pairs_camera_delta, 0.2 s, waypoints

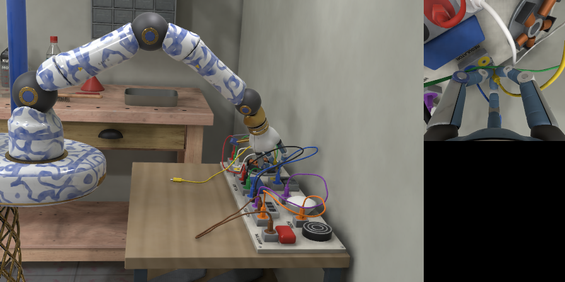R 191 70 1576, 37 71 61, 61 -67 42, 6, tips 0 -11 144, 10 5 145, -10 5 145. Base. Camera 562, 6 -96 -27

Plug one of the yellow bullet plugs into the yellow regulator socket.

position x=-1 y=+10 z=+3 rotation rx=+0.2 ry=+0.0 rz=-0.1 grip=+3 thumb thumb_x=+0 thumb_y=+16 thumb_z=-10 index index_x=-25 index_y=-13 index_z=-18 middle middle_x=+25 middle_y=-13 middle_z=-18 | base forward=+0 left=+0 turn_left=+0.0
